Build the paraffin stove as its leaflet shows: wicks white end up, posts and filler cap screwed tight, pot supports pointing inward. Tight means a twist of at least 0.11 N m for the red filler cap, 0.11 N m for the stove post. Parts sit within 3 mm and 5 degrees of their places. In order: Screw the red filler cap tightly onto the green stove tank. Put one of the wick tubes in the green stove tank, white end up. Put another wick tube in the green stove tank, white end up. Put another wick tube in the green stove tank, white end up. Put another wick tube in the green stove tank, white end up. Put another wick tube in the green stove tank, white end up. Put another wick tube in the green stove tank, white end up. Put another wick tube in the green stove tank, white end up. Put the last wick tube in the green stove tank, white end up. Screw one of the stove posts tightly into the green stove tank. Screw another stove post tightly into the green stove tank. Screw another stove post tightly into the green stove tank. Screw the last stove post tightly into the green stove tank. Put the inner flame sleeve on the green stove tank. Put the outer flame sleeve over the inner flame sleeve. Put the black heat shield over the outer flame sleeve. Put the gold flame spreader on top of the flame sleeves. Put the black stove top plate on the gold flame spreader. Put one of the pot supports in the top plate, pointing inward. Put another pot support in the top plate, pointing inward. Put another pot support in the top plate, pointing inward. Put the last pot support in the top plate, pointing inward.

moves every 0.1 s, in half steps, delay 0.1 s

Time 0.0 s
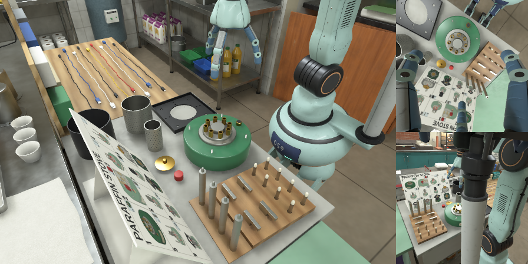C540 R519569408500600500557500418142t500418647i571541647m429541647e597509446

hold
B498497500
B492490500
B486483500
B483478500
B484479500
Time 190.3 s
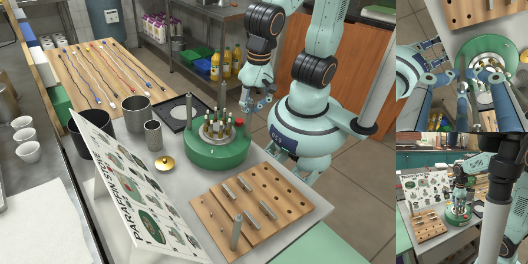C540 R540607409500600500406500533013t500487646i513507644m487508644e599509461

R500502502500620500500
R500502502502622500500
R500502502502620500500
R500502502502620500500
R500502502500620500500
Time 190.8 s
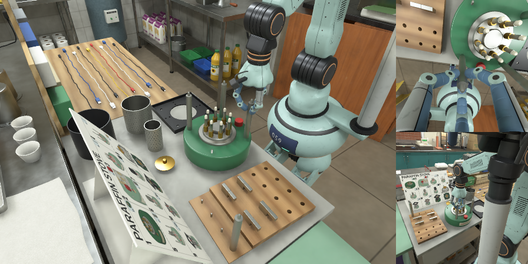C540 R540607409500600500488500599013t500487646i513507644m487508644e599509462

R500502502500612500500
R502502502502568500500
R502502502502526500500
hold
hold
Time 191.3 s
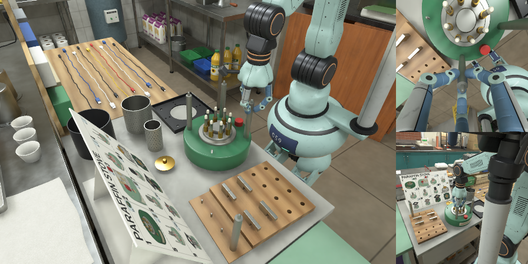C540 R540607409500600500561500580013t500487646i513507644m487508644e599509462

R502500502t500508496i493496497m505495497
R502500502500490500500t500503499i498499499m502498499
R502500502500448500500t500499500i501501500m499501500
R502500500500404500500t500497500i503501500m498502500
R500500500500382500500i502501500
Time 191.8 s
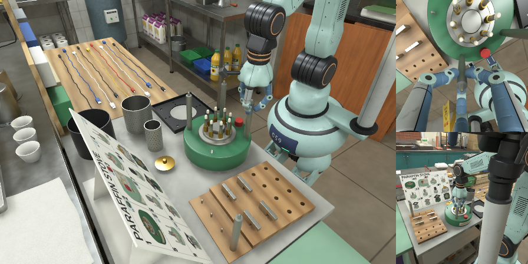C540 R540607409500600500539500592016t500484647i514508645m485507645e599509462

R500500500500378500500
R500500500500380498500i499500500m502499500
R500500500500380498500i498499500
R500500500498380500500
R500500500498378500500
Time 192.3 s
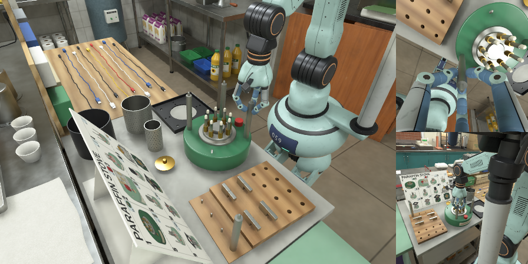C540 R540607409500600500426500567017t500483646i514508645m486508645e599509462

R500500500500380500500
R500500500500380500500
R500500500500382500500i499499499
R500500500500380500500
R500500500500380498500
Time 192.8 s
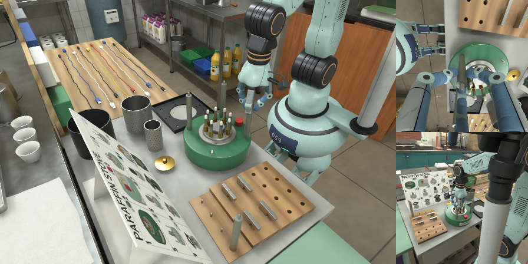C540 R540607409499600500404499473017t500483646i514508645m486508645e599509462

R500500500500380498500
R500500500500380500500
R500500500500380500500i499498499
R500500500500378500500
R500500500500378500500
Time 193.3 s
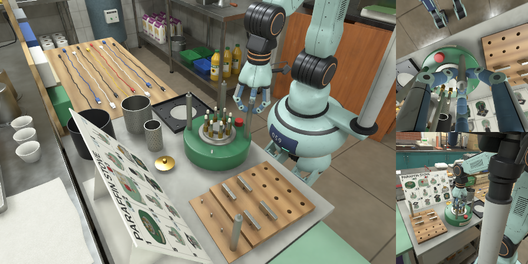C540 R540607409500600500484500401017t500483646i514508644m486508645e599509462

R500500500500382500500
R500500500500380500500
R500500500500380498500
R500500502500390498500t500505500i503502502m497502502
R500500500498430500500i504503502
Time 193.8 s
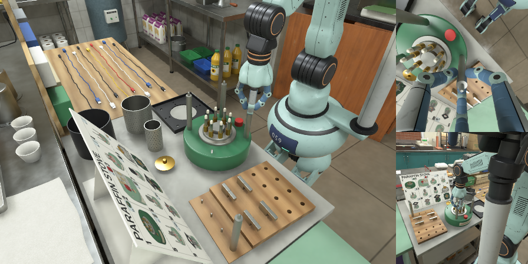C540 R540607409500600500581500441017t500483646i514507644m486508645e599509461

R500500500t500502500
Rt500503498i496499499m504498498
Rt500507496i490495496m510494495
Rt500510494i487493493m513492493
Ri490494495
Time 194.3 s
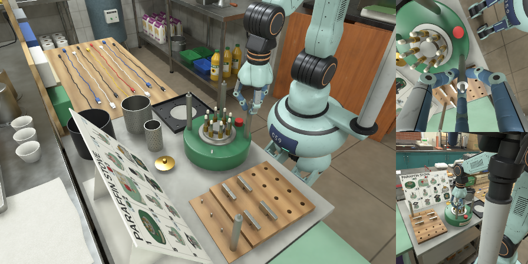C540 R540607409500600500591500459014t500486646i513508645m487508645e599509462

Rt500510495
R502498500500508500500t500507497i495497498m506496497
R500498500502550500500
R500500500502594500500
R500500500500616500500t500508496i493496496m508495496
R502500500500620500500t500509496i491495496m509494496
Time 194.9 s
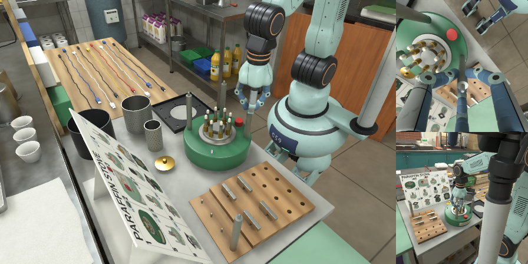C540 R540607409500600500571500430014t500486646i513507645m487508645e599509461

R500500500500620500500t500510495i490495495m510493495
R500500500500622500500
R500500500500620500500
R500500500502620500500
R500500500502618500500
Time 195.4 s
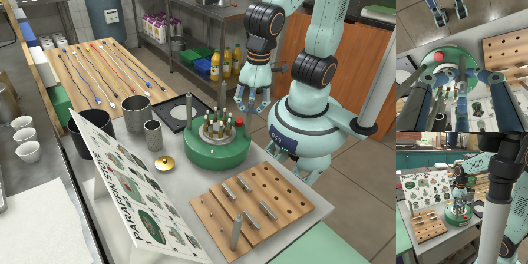C540 R540607409500600500457500410013t500486646i513507645m488508645e599509462

R500500498500622500500
R500500500500620500500m509492494
R500500500500618500500
R500500500500620500500
R500500500500622500500
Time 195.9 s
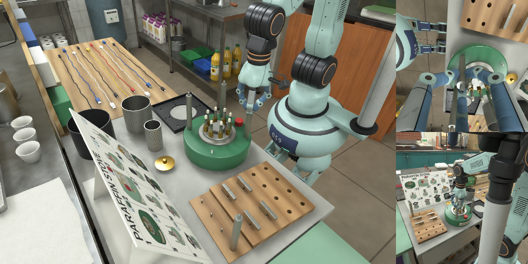C540 R540608409500600500400500499013t500486646i513507645m487507645e599509462

R500500500500620500500
R500500500502620500500
R500500500502620500500
R500502500500620500500
R500502502500622500500
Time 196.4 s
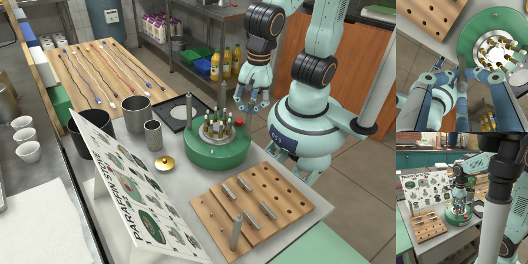C540 R540608409500600500446500584013t500486646i513507645m488507645e599509461

R500500502502620500500
R500502500502620500500i490496495m508492495
R500502500500612500500
R500500502500572500500
R500500500502526500500
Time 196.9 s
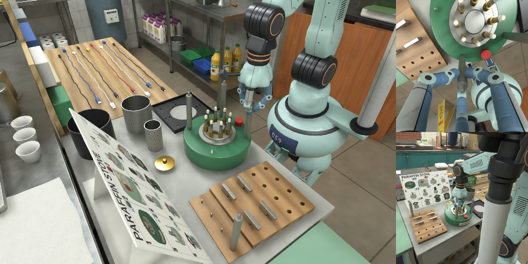C540 R540608409500600500551500586013t500486646i513507645m487507645e599509461

hold
Rt500509496i492497497m507493496
Rt500505498i496498499m504496498
Rt500502499i499499499m501498499
R500500500500492500500t500499500i501500500m499500500
R500500500498450500500t500498500i502501500m498501500
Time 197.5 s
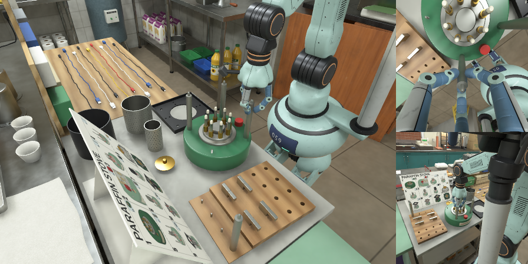C540 R540608409500600500559500580015t500485646i514507645m486507645e599509461

R500500500498406500500
R500500500500386500500
R500500500500382500500i499500500
R500500500498380500500
R500500500498378500500t500498500i500501500m500501500
